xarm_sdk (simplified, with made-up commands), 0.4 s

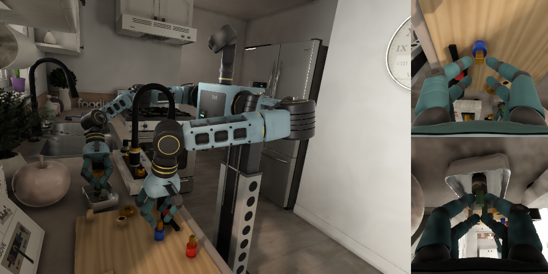R 583 69 60, 4 60 -80, -100 6 0, 11, tips 19 -13 131, 19 14 132, -19 9 129, -19 -7 129. L 481 336 69, 0 -21 -98, 100 0 0, 20, tips 19 17 131, 19 -19 131, -19 -20 131, -19 19 131. Base. Camera 677 818 412, -54 -81 -24, -84 53 9
right.set_servo_cartesian([583.3, 69.3, 60.0, -179.9, 36.9, -93.4])
right.set_gripper_position(87)
right.move_thumb(18.8, -13.2, 130.9)
right.move_index(18.6, 14.5, 131.8)
right.move_middle(-18.6, 9.0, 128.5)
right.move_ring(-18.6, -6.8, 128.7)
left.set_servo_cartesian([481.0, 335.9, 69.3, -180.0, 12.0, 90.2])
left.set_gripper_position(152)
left.move_thumb(18.6, 17.4, 130.8)
left.move_index(18.6, -18.8, 131.0)
left.move_middle(-18.6, -20.2, 130.8)
left.move_ring(-18.6, 19.4, 130.8)
base.move(0.0, 0.0, 0.0)

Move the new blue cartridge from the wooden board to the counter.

right.set_servo_cartesian([583.1, 68.6, 74.8, -179.9, 36.9, -93.4])
right.set_gripper_position(254)
right.move_thumb(18.8, -25.2, 130.9)
right.move_index(18.6, 24.5, 131.3)
right.move_middle(-18.6, 23.3, 130.7)
right.move_ring(-18.6, -23.4, 131.0)
left.set_servo_cartesian([481.2, 336.1, 60.3, -180.1, 11.9, 90.2])
left.set_gripper_position(44)
left.move_thumb(18.6, 10.4, 131.0)
left.move_index(18.6, -10.8, 131.0)
left.move_middle(-18.6, -13.7, 130.8)
left.move_ring(-18.6, 13.0, 130.8)
